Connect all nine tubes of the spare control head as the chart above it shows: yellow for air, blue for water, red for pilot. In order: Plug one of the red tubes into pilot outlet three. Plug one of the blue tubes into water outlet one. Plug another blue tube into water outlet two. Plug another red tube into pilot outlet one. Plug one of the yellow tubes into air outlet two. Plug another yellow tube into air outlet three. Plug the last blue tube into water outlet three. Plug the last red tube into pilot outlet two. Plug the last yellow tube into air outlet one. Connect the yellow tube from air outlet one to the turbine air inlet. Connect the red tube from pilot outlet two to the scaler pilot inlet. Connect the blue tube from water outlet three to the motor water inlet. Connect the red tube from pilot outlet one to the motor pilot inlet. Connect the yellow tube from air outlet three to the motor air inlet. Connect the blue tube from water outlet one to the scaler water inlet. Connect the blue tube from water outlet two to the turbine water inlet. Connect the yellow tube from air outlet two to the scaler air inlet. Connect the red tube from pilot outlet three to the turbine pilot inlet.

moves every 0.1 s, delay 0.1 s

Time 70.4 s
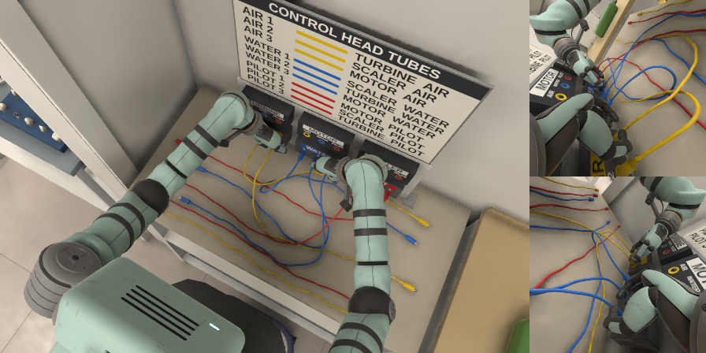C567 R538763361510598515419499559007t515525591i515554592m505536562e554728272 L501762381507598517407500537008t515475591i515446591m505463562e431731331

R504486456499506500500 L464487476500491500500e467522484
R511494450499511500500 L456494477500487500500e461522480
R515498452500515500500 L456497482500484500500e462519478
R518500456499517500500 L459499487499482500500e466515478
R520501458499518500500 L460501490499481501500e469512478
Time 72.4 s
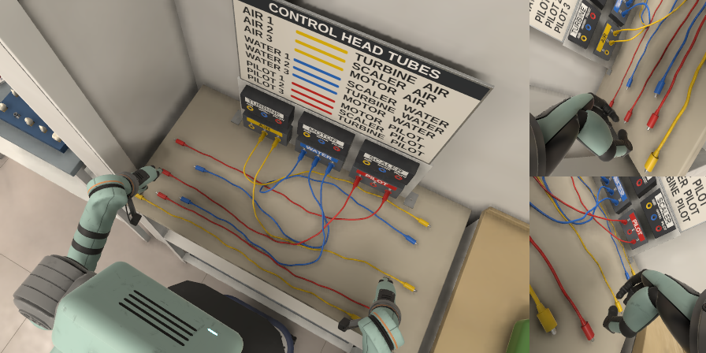C567 R570765281522597492532500595007t515525591i515554592m505536562e550748195 L420764354480597514441500419008t515475591i515446591m505463562e384753273

R505507488500515499500 L483508496500486501500
R503506492499512499500 L489507497501489501500
R502503495499508499500 L493505498501492501500
R501501497500505499500 L496503499500495500500
R501501498 L498501499500497500500
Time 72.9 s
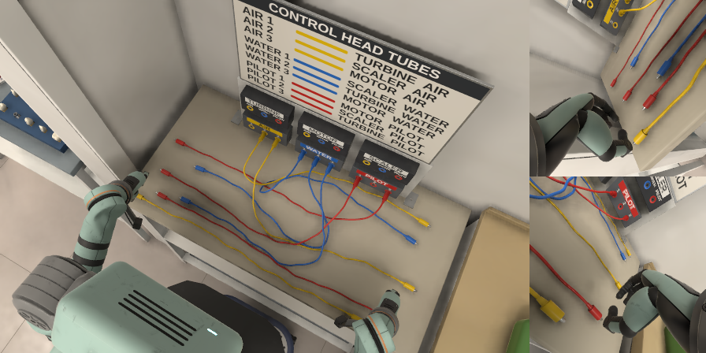C567 R572768276521597487553500585007t515525591i515554592m505536562e542751193 L412768352477597510460500408008t515475591i515446591m505463562e387754265

R501500499500501500500
L500499500
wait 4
L500499500
R500499501
hold
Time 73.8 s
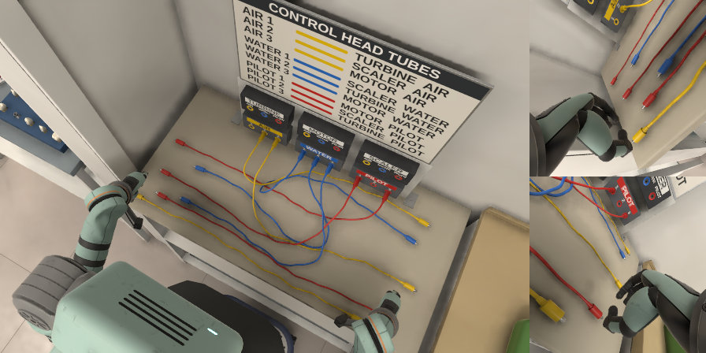C567 R572769276521597487554500584007t515525591i515554592m505536562e541751193 L412768352477597510462500408008t515475591i515446591m505463562e388754264

hold
L500499500
hold
R498503500 L501503499
R495509500500501500500 L502509497
R494515500 L503515496e497497491
R494520501 L503520496e493496491
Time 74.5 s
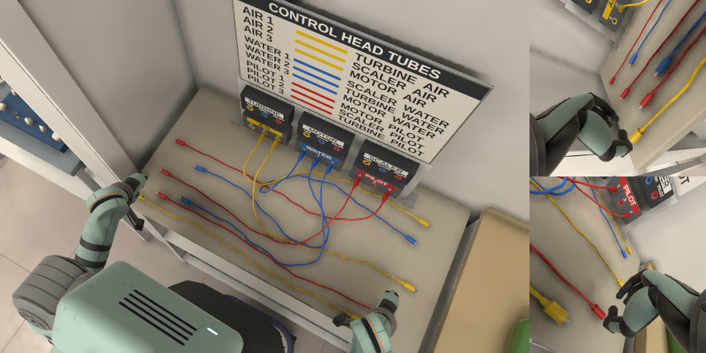C567 R571771276521597487555500583007t515525591i515554592m505536562e540751193 L412771351477597510462500408008t515475591i515446591m505463562e388753263

R496519501 L502519496499500499500e495497492
R498514500 L501514498e498498494
R499508500500500500500t500504500i501495500 L501508500t500496500i500504501e499499497
R500505500 L500505500
R500502500i501495500 L500502500i500505500
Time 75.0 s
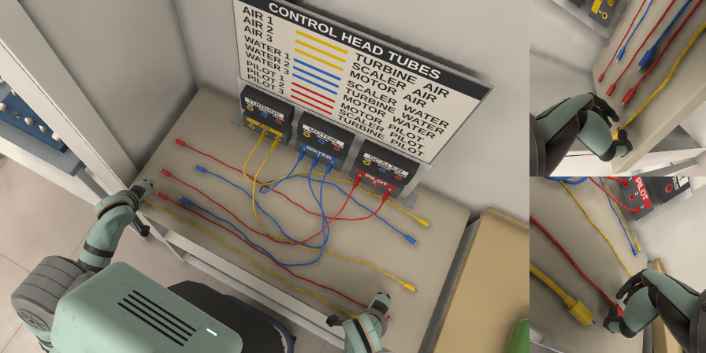C567 R570780276521597486555500583006t515526591i515553592m505536562e539750191 L413780350477597509462500408007t515475591i515446592m505463562e386752259

Rt500502500i500495500 Lt500498500i501506500
Ri500495500 Li501506500
Rt500502500i501495500 Lt500498500i501505500
Rt500504500i501496499 Lt500497500i501505499
Rt500504498i501496497 Lt500499500i500501500
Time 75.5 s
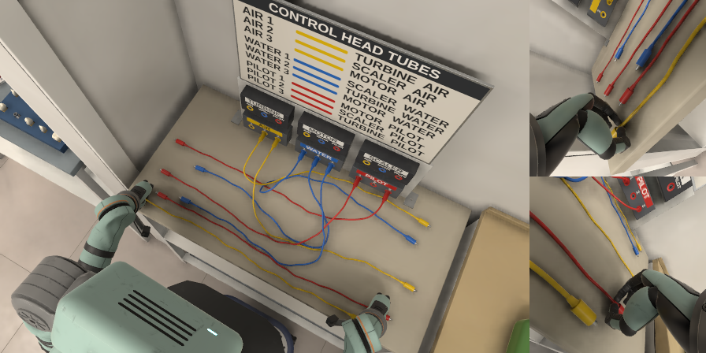C567 R570781276521597486555500583000t515529591i516546592m505536562e539750190 L413781350477597509462500408000t515471591i516454592m505463562e386752259

Rt501512493i502488492m500500498 Lt500492496i501508495m500500499
Rt503519487i504481485m500500497 Lt502484490i503516489m500500497
R500499500t503521486i505480484 Lt503479485i505520483
Rm500500497 Lm500500497
Rm500500497 Li505519484m500500497
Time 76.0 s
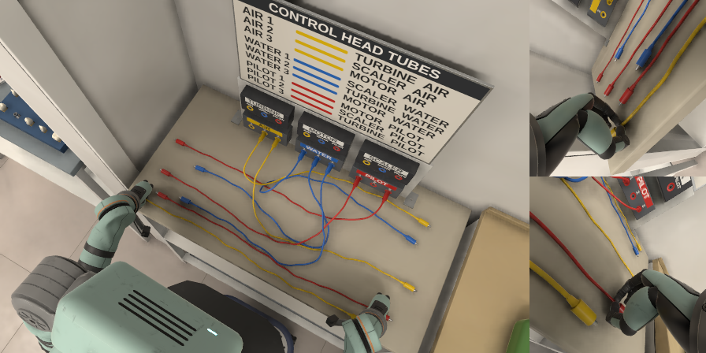C567 R570781276521597486555500583000t515532590i516544592m505537560e539750190 L414781350477597509462500408000t515469590i516456592m505463560e386752259

Lt503480486
R500497500m500500497 L500498500m500500497
R500490500 L500490500i505520484
R500481501 L501480500
R500469505500496500500m500500498 L504469502500504500500t503480486m500500498
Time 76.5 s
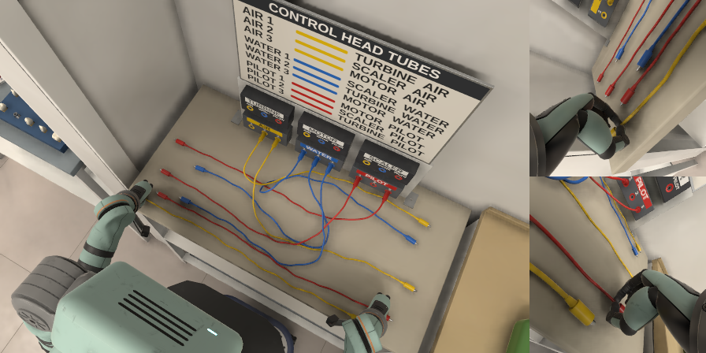C567 R570779276521597487555500583000t515532590i516544592m506537556e539750191 L414779350477597509462500408000t515468590i516456592m505463555e386752260

R499461510500491501500 L507460505500508500500
R498459516499486502500 L512455507499512500500
R498461521499483502500m500501499 L517455509498515500500t503479486i505520483m500499499
R497470524499482502500 L523464511498517499500
R496481527499482502500 L527475513497518499500
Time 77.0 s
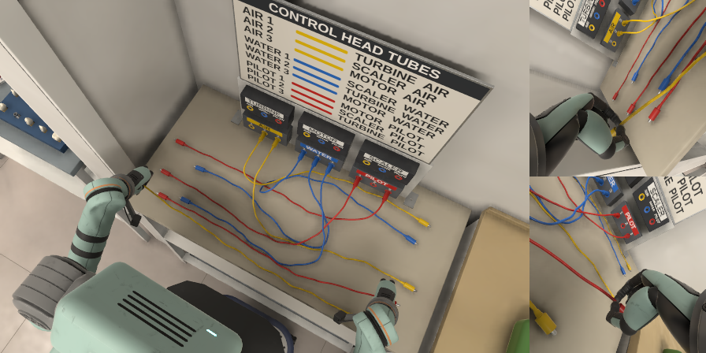C567 R569760283521597490537501593000t515532590i516544592m506537554e545752202 L419758353480597512446499416000t515468590i516457592m505463553e385753275

R495489528500482502500 L530485514497519499500
R495494528500482502500 L532492514498519499500
R494497528500482502500 L532496513498518499500e512496530
R494499529500482502500 L533499513498518498500
R494501530500482502500 L534502513498519498500
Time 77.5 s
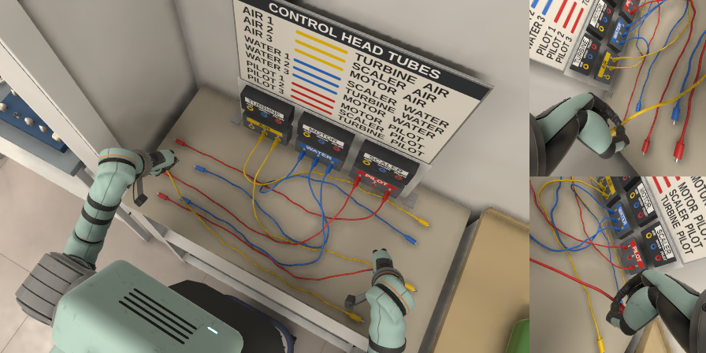C567 R566754299520598496503503600000t515532590i516544592m506538553e556749216 L436751361485598514420496440000t515468590i516457592m505462553e388751296

R494503530500482503500 L535503513499519499500
R493503530501482503500 L534504514499518499500e521496523
R493503530501482502500 L534505514498518498500e524496522
R494504529500481502500 L534505513498519498500e524494521
R495505527500481502500 L533506513499519498500
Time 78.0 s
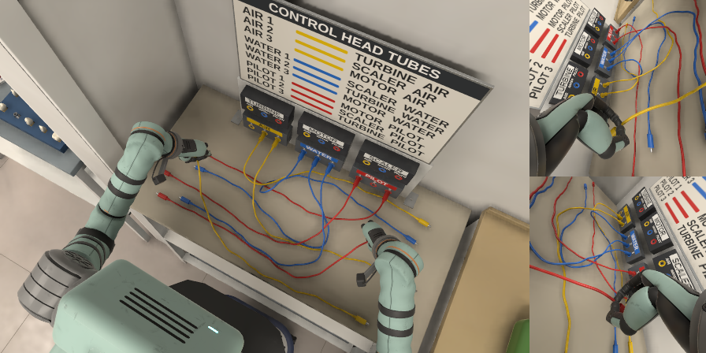C567 R562756317516599502468504595000t515532590i516544592m506538553e562745231 L455754369492599514404496472000t515468590i516457592m505462553e398748311

R496507525501482502500 L530507513499518499500
R497509523501482502500 L526509512499518499500
R498510520500482502500e498494524 L523512511499518498500
R499511518500482502500 L519514510498518499500
R500511516500483502500 L515515510498518499500
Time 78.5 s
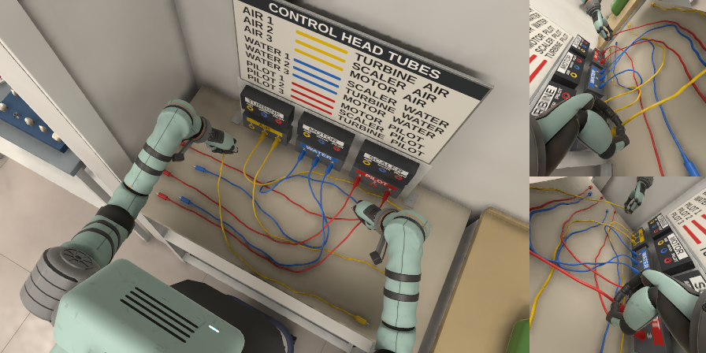C567 R560761331511599506436502577000t515532590i516544592m506538553e563740244 L472759377499599512400498508000t515468590i516457592m505462553e410743321

R502511514500484502500 L512515510499517499500
R503510514500487501500 L511513511500513499500
R504506514500490500500 L511509512500509499500
R504502511500495500500 L508503510500505500500
R504500508501498500500 L505499507500502500500
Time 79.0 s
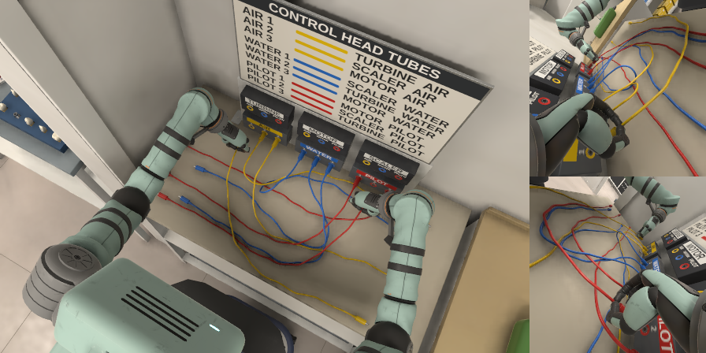C567 R561768340506600508417501556000t515532590i516544592m506538553e563735257 L479768383503600509407500535000t515468590i516457592m505462553e420736329

R502498505 L503498504
R501498502 L501498502
hold
hold
hold
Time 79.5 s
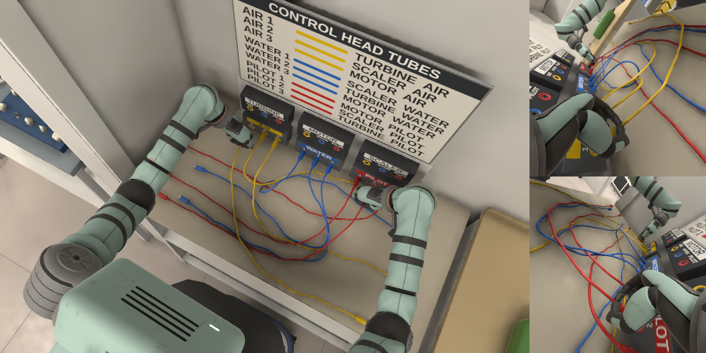C567 R563768343506599508416500555000t515532590i516544592m506538553e562733260 L481768386503600509407500537000t515468590i516457592m505462553e423733332

hold
hold
L499498499
R499498498
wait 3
R501498503499499501500 L502498502501499500500
R502498507498497501500 L504498506
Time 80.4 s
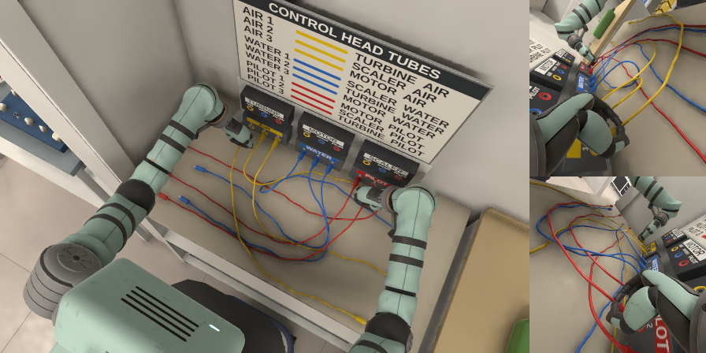C567 R563768343505600508416500555000t515532590i516544592m506538553e562733260 L481768386503600509407500537000t515468590i516457592m505462553e423733332

R503499507 L504498507
R503499506 L503498506
R502498504 L502498504
R502498502 L501498502
R502496502 L501496502
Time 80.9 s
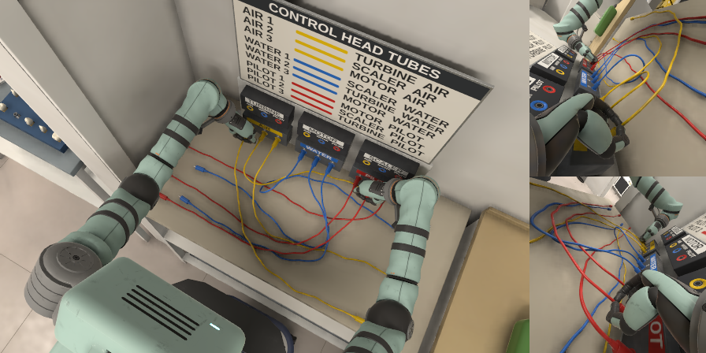C567 R564768347504600507415500552000t515532590i516544592m506538553e562729265 L483768390503600509407500536000t515468590i516457592m505462553e425730334

R502495502501500500500 L502495502501500499500
R501496502505501497500 L502495502505500498500
R501496502509502495500 L501496503508500497500
R502497502506501496500 L501497504
hold
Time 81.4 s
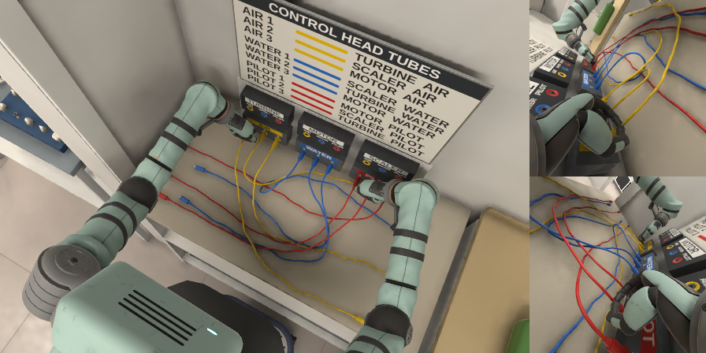C567 R565767348509599515416500554000t515532590i516544592m506538553e562730264 L483767391506598517407500536000t515468590i516457592m505462553e425731333

hold
L502498503
hold
hold
L500497500
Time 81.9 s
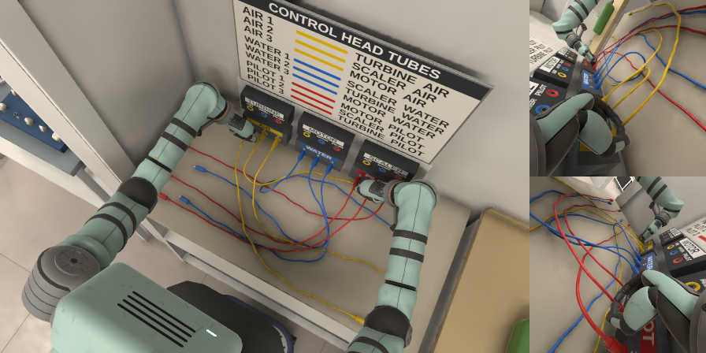C567 R565767348510598515416500554000t515532590i516544592m506538553e562730263 L484767391506598517407500536000t515468590i516457592m505462553e425731333

L498497496e499506495
L496499494e498507493
L496499492
R500496500501500500500 L497498493
L498499496
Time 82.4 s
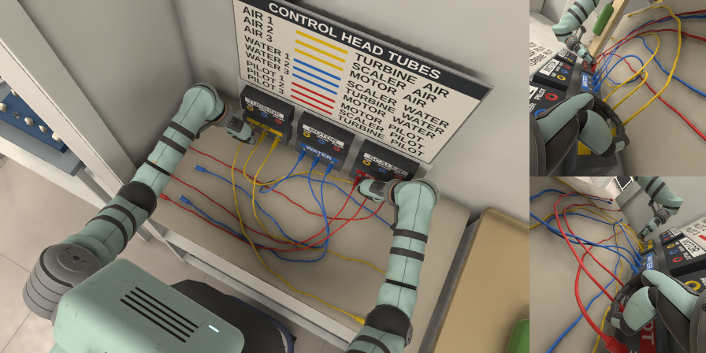C567 R566767349510598515416500554000t515532590i516544592m506538553e562730263 L482767389506598517407500536000t515468590i516457592m505462553e423734331

R501498500 L499499498
hold
hold
L502502502495502501500
L504504505491504503500
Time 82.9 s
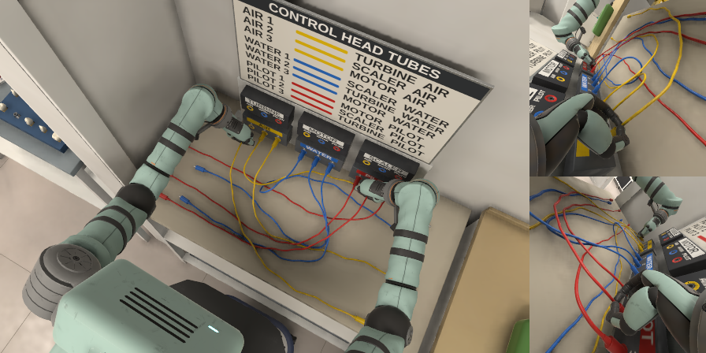C567 R565767349509598515416500554000t515532590i516544592m506538553e562730263 L482767388506599516407500537000t515468590i516457592m505462553e423735330

L504501505494503503500
L502498503498501501500
L501497503
L501496503501500500500
L501495503506499498500
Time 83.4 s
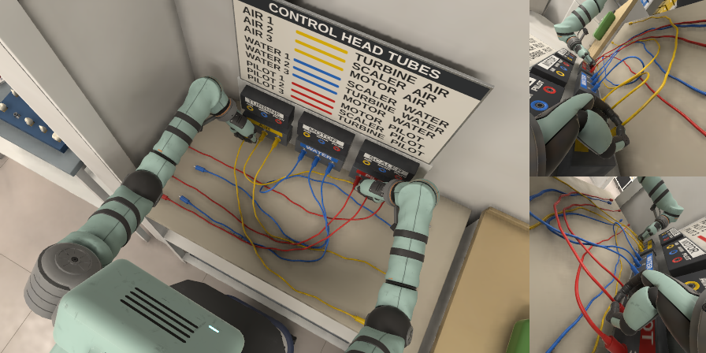C567 R566767349509598515416500554000t515532590i516544592m506538553e562730263 L484768391504600507408501540000t515468590i516457592m505462553e428728335

L501495503509499496500
L501496502506499497500
hold
L501498501501500499500
hold
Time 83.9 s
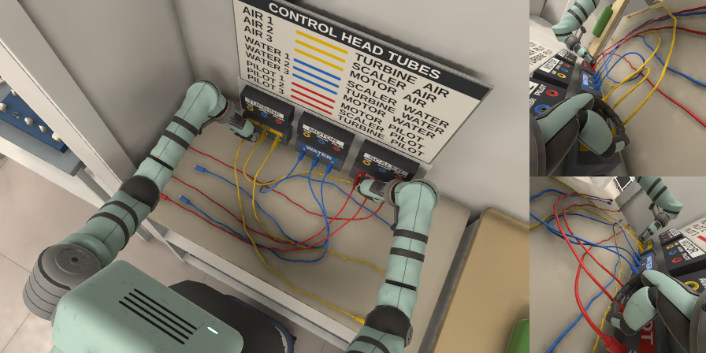C567 R566767349509598515416500554000t515532590i516544592m506538553e562730263 L484767391507598516408500539000t515468590i516457592m505462553e426731333

L500497501
hold
R502499502 L502497503
R503500504 L503497505
R504499506 L503497506
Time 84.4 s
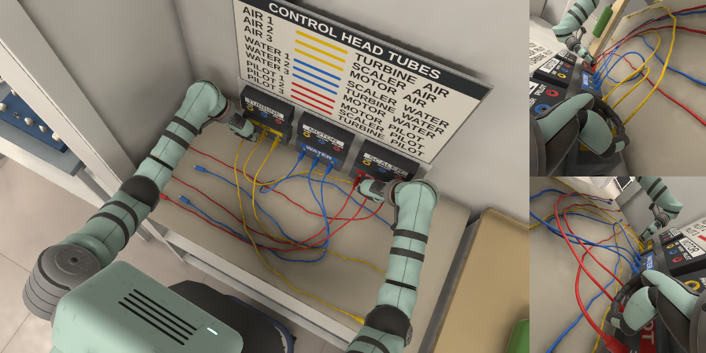C567 R566767349509598515416500554000t515532590i516544592m506538553e562730263 L484767392507598516408500539000t515468590i516456592m505462553e426730334

R505499508 L504498508
R505499509 L505499509
R505500508
L503499506
L503499505
